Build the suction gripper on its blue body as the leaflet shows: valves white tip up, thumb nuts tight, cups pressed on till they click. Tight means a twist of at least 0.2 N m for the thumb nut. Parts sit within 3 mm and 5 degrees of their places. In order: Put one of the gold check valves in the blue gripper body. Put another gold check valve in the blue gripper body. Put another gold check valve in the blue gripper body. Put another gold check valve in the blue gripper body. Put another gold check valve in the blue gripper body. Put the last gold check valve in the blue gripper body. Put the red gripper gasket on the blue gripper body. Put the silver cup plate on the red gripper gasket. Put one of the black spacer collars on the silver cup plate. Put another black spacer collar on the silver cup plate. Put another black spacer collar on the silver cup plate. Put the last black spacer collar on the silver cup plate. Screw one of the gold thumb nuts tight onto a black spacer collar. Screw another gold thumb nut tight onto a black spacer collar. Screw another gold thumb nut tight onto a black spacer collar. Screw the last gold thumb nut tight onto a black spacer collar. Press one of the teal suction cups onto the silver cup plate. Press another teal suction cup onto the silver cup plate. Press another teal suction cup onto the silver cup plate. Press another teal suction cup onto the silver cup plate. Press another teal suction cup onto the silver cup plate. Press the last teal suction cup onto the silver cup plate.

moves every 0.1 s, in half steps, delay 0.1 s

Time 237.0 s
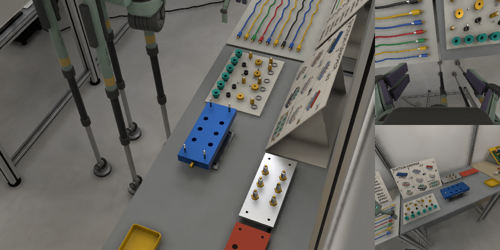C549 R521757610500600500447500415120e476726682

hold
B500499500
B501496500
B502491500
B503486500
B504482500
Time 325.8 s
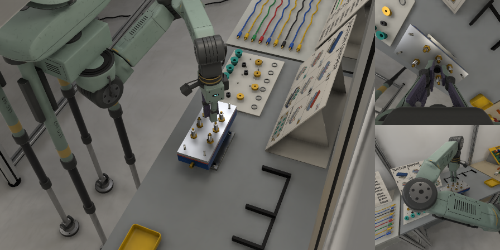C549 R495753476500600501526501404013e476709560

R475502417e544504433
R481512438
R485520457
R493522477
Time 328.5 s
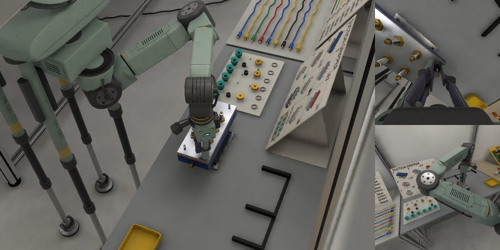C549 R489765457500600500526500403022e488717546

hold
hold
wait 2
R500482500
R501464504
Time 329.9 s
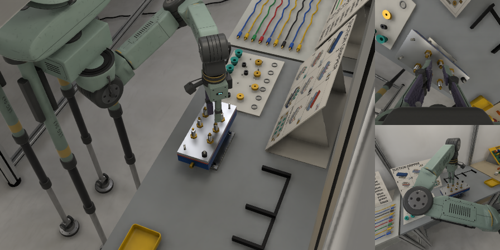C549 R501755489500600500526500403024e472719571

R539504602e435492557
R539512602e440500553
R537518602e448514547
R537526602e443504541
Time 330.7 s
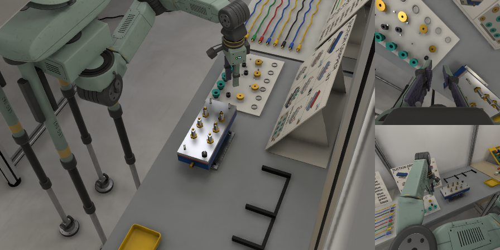C549 R517764533500600500526500403024e451724590

R537536596e467498517
R535534595e478504512
R533532586
R529530576
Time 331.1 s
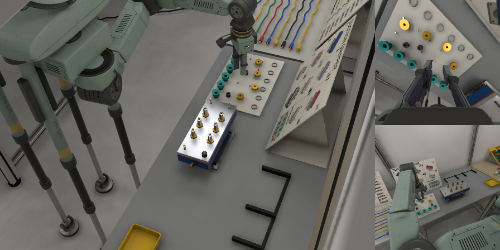C549 R525772553499600500526500403024e445726593

R523526560
R518524546
R512522527
R505520512
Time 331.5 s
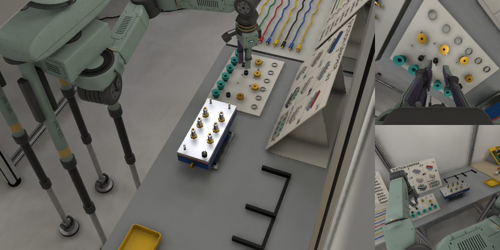C549 R529777564500600500526500403024e445730594

hold
R500504500
hold
hold
hold
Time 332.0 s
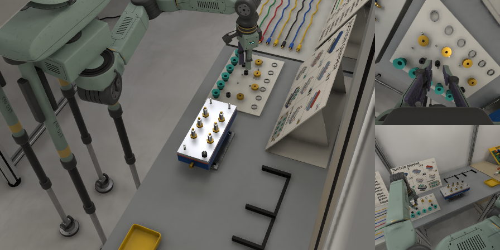C549 R529779564500600500526500403024e445730595

R500512500
R500524500
R500530500
R500530500
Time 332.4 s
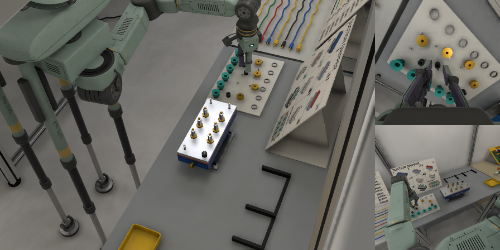C549 R529783564500600500526500403024e445732595

R500526500
R500518500
R499508499
hold
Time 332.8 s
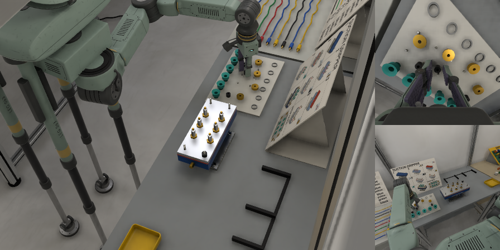C549 R529787564500600500526500403024e445734596

R500500500
R501500501500500500482
hold
hold
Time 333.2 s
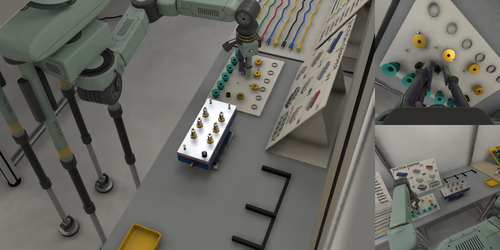C549 R529787564500600500526500403018e445734596

hold
hold
hold
hold
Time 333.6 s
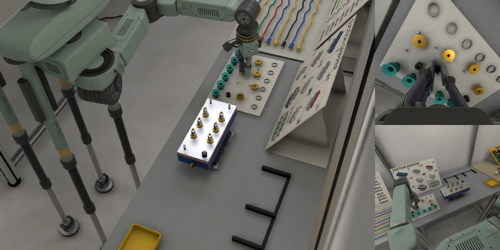C549 R529787564500600500526500403013e445734596

hold
R500484500
R497464497
R489446483
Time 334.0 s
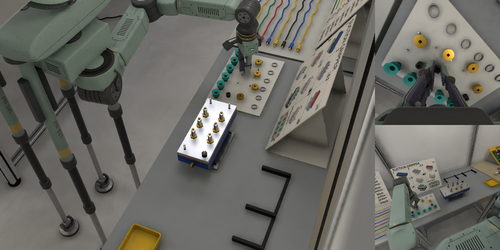C549 R529783564500600500526500403013e445733595

R480438464
R467444438
R455452419
R450458407
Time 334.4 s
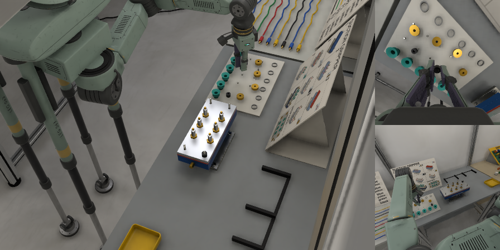C549 R522771552501600501526501404013e444726594

R449458406
R450460407
R449458406e509460481
R449460406e514458477
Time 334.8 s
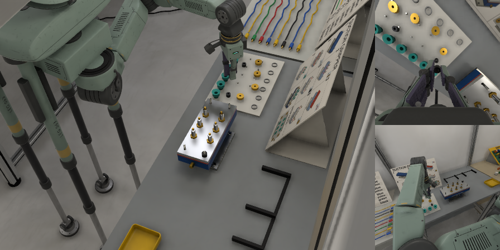C549 R511762532501600501526501404013e445718591

R449460406e520460474
R449466403e534482475
R449472403e548496472
R448480401e551494467
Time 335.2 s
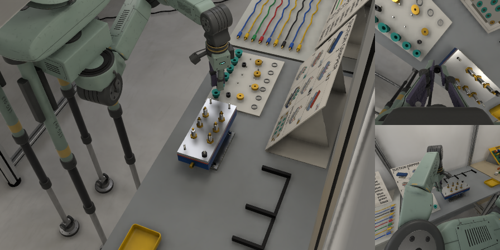C549 R500755512501600501526501404013e451713585

R446488400e561500460
R446496400e560496453
R449500400e563496448
R445500398e568496435
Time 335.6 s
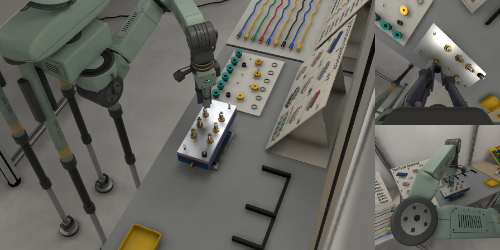C549 R489753490500600501526501404013e464711575

R446500400
R450500407e554486429
R458502422e553500433
R467510438e542506445
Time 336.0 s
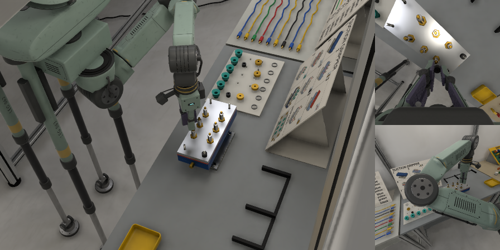C549 R478753470500600501526501404013e477709559

R478520455e534514458
R487522474e529526476
R495520488e523530487
R499512499
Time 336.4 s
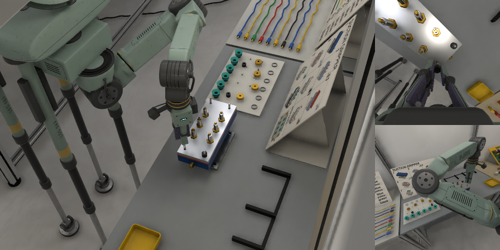C549 R475758464500600500526500404013e483713552

R500506500
R500502500
hold
hold
hold
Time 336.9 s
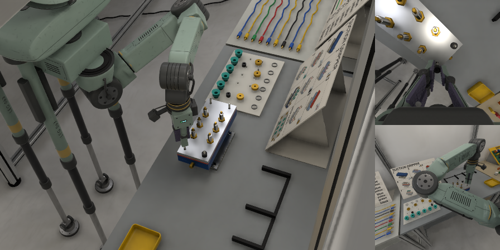C549 R474758464500600500526500403013e483713552

hold
R501506499
R503512500
R503516500
R500516500
R500520500
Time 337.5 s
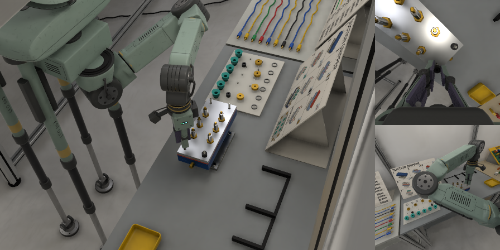C549 R475761464500600500526500404013e484715553

R500522500
R500520500
R500516500
hold
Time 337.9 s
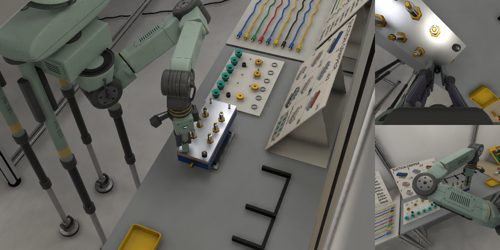C549 R475765464500600500526500403013e485717553

R500502500
hold
hold
R500500500500500500514
R500500500500500500511
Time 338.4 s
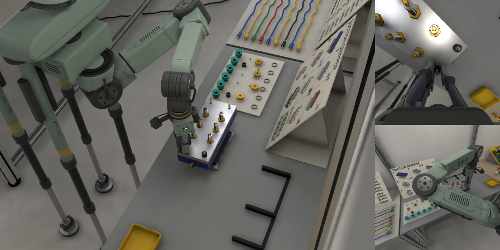C549 R475766464500600500526500403013e485717553

hold
hold
hold
hold
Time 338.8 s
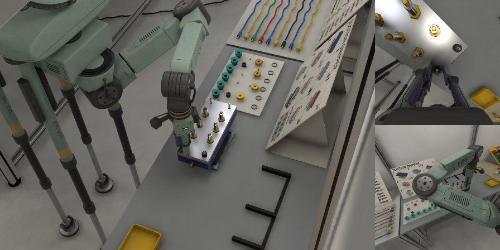C549 R475766464500600500526500403024e485717553

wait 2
R500484500
R500466503
R508448517
R518444535500498500500
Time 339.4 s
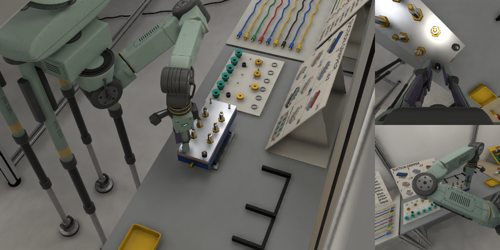C549 R475759465500600500526500403024e483715554

R533462562
R543486585500498500500
R547500595500496500500e444518584
R548502597e431504582
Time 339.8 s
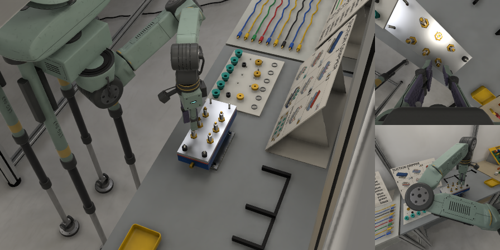C549 R484755482500600499528499404024e475719569

R547500598e426494570
R547500595503496500500e428492561
R549504598e435504554
R548510594500496500500e436500545
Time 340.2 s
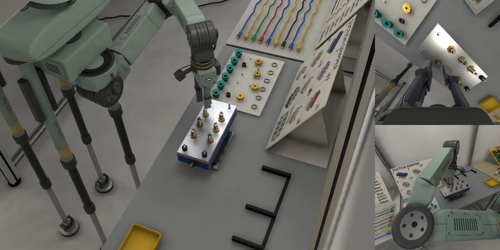C549 R494755503500600500530500405024e460719583

R550518596e440508541
R545528594501498499500e445506534
R541546587501498499500e451506529
R538560577501496499500e463520525
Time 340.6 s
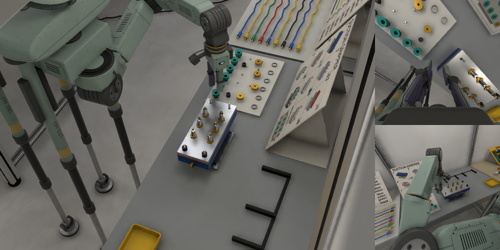C549 R504761523500600499532500405024e447720591

R533564565e478534520
R529558555501498499500
R522550542501498499500
R516542529
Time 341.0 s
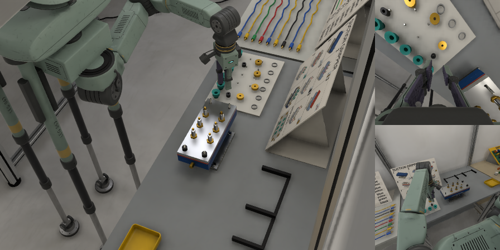C549 R510773535500600500534500406024e444727594

R509532516
R504522507
R501512501
R500506500
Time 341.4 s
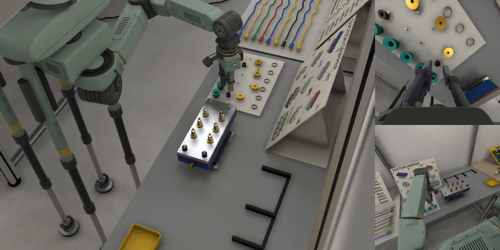C549 R512779538500600500534500406024e443730595

hold
hold
hold
R499510499
R497522497
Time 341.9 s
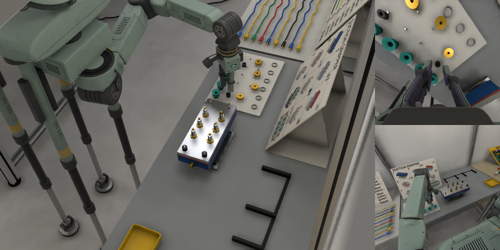C549 R511779538500600500534500406024e443731596

R497530497
R500530497
R500524500
R500516500
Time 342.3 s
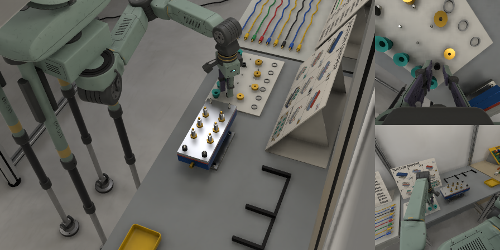C549 R511785537500600500534500406024e443734596

R500510500
hold
R500500500
R500498500500500500483
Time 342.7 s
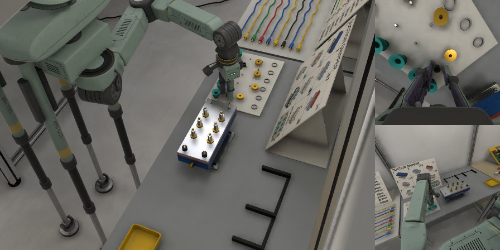C549 R511787537500600500534500406024e443734596

hold
hold
hold
hold
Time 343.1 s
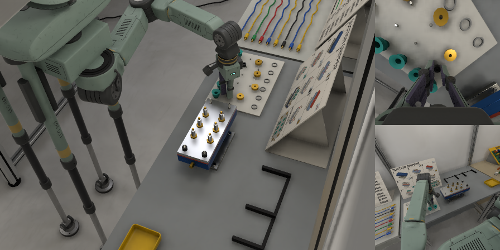C549 R511787537500600500534500406013e443734596

hold
hold
hold
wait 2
R500484500
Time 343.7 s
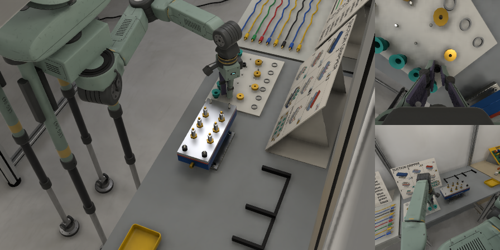C549 R511787537500600500534500406013e443734596

R500466497
R499444490
R500428476
R499422452
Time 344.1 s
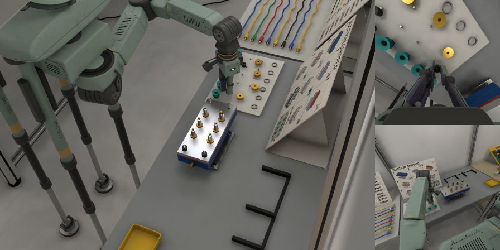C549 R511778535500600500534500406013e445729594

R497426432
R498428421
R498432421
R498448421
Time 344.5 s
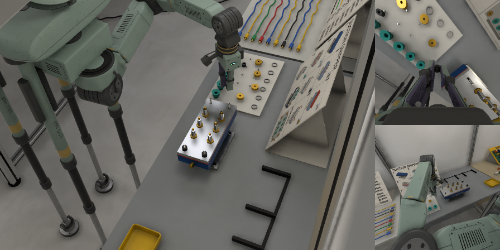C549 R511761521500600501534500406013e454718586

R498466423e537462458
R497486435
R498502450
R500512470
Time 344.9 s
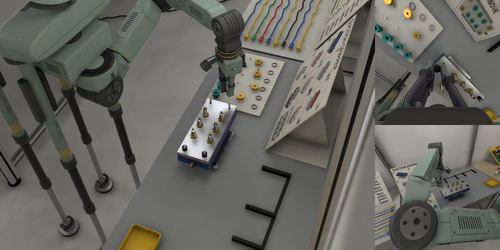C549 R510755506500600501534501406013e461712578

R502516487
R500512497
hold
R500502500
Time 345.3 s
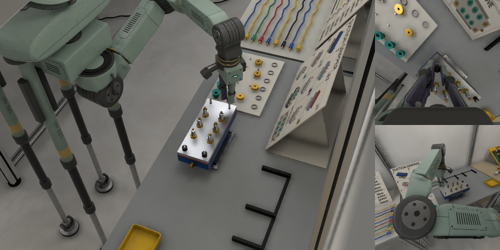C549 R510758503500600500534500406013e462713578

hold
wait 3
R500506500
R500512500
R500516500
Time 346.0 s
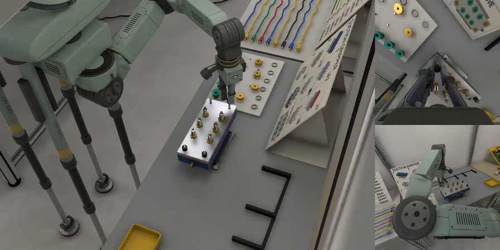C549 R510759503500600500534500406013e462714578

R500516500
R500520500
R500522500
R500520500
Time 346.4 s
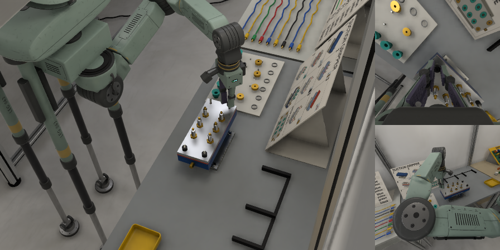C549 R510763503500600500534500406013e463716579

R500516500
hold
R500502500
hold
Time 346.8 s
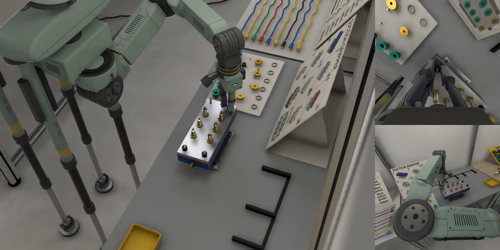C549 R510766503500600500534500406013e463717579

hold
R500500500500500500514
R500500500500500500512
hold
hold
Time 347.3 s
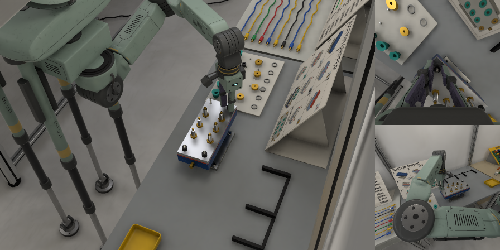C549 R510766503500600500534500406025e463717579

hold
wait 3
R500484500
R501466504500496500500
R505458520500476500500
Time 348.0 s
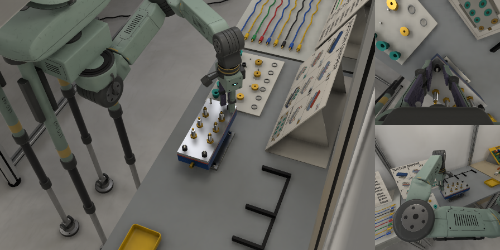C549 R510763503500600500535500406025e463715579

R510462540500452500500e477488513
R514480557500430500500e474504521
R517504569500416500500
R518516573500410500500
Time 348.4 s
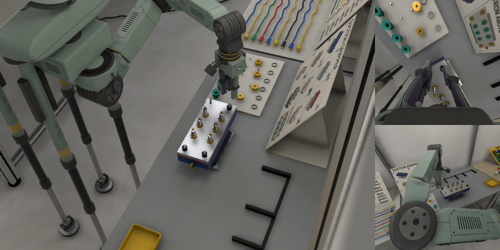C549 R512757512500600500569500428025e456714583

R517518572500410500500e463502525
R517520572500408500500e472518526
R517522572500408500500
R518520570500408500500
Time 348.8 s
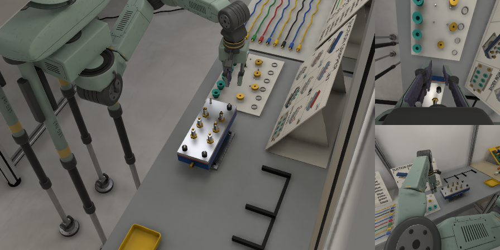C549 R516762528500600500599500487025e449716588

R517520572500408500500
R518520570501410499500e478510515
R518522573503408500500e484518515
R518522570500408500500e483508511
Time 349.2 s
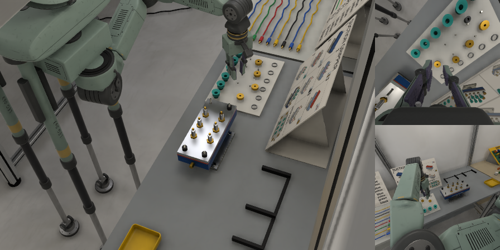C549 R520766543500600500584500554025e443717591

R517520569500410500500
R515520570500408500500
R517520569501410499500e488508508
R518522570501408499500e497524511
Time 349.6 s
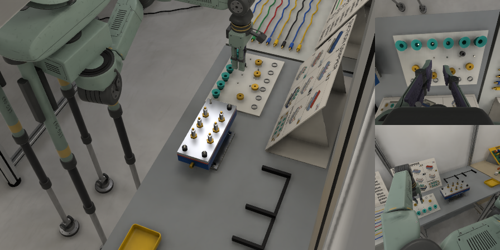C549 R524771559500600499531501595025e440717592

R518522570500412500500e497520508
R516522562500428500500
R511520550503448500500
R507520529503474500500
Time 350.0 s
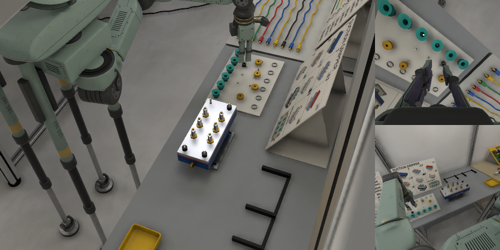C549 R527775573500600499473501596025e440720594

R504518513501492499500
R501512501
hold
R500502500500500500500
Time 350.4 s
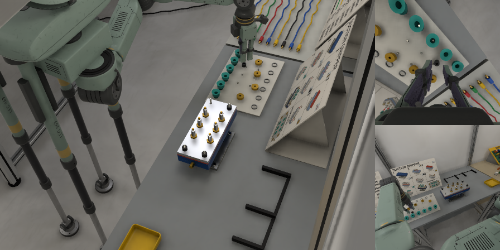C549 R528779575500600500466500594025e439721594

hold
hold
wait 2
R499512499
R497522497
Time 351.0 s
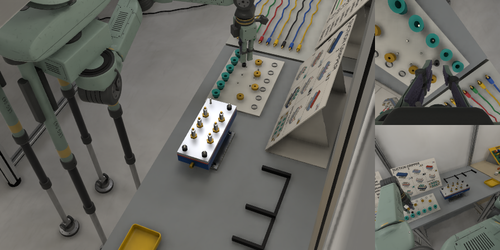C549 R528779575500600500465500594025e439721594

R499530499
R500530500
R501526499
R500518500
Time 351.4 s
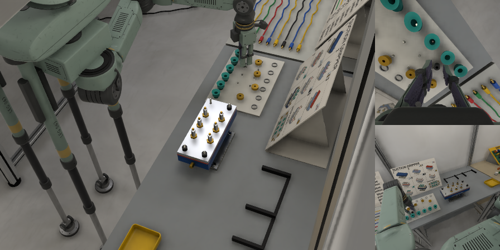C549 R528785575500600500465500594025e440724595

R500508500
hold
R500502500500500500482
hold
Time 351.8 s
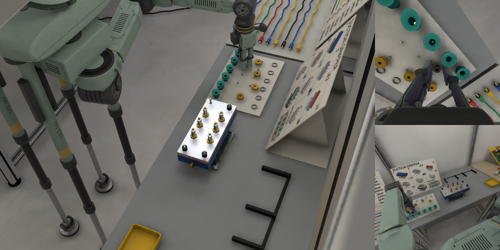C549 R528787575500600500465500594024e440724595

hold
hold
hold
hold
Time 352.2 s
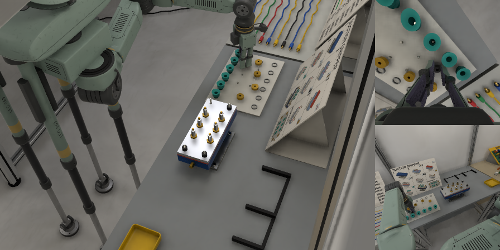C549 R528787575500600500465500594014e440724595

hold
hold
hold
hold
R500486500
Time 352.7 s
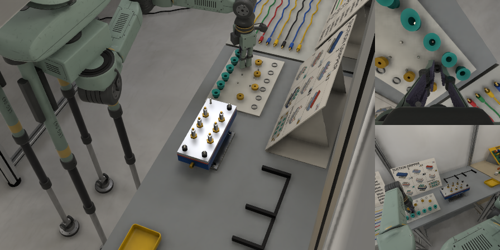C549 R528787575500600500465500594013e440724595

R499468499
R492448485
R484440468
R473444444
